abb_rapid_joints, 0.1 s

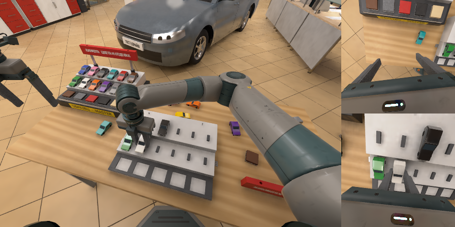R joints 80 0 -89 107 81 -93 122, 427 127 69, 0 0 -100, -26 -97 0, 37. L joints 100 76 -83 105 96 -104 29, 505 521 238, 0 0 -100, 0 -100 0, 128. Torso joints 670. Base. Head 0 48. Camera 134 3 593, 67 0 -75, 0 -100 0
T_ROB_R: MoveAbsJ [80.5,-0.1,-89.5,107.4,80.9,-93.4,122.0], vmax, fine, tool0;
T_ROB_R: g_MoveTo 37.4;
T_ROB_L: MoveAbsJ [99.6,76.3,-83.5,104.5,96.2,-104.4,29.1], vmax, fine, tool0;
T_ROB_L: g_MoveTo 128.0;
Set_torso [669.9];
Set_base [0.0,0.0,0.0];
Set_head [0.0,48.0];

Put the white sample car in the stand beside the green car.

T_ROB_R: MoveAbsJ [79.9,-0.1,-90.0,107.3,80.2,-93.0,121.9], vmax, fine, tool0;
T_ROB_R: g_MoveTo 0.3;
Set_base [0.0,-0.1,0.0];
Set_head [-0.1,48.0];
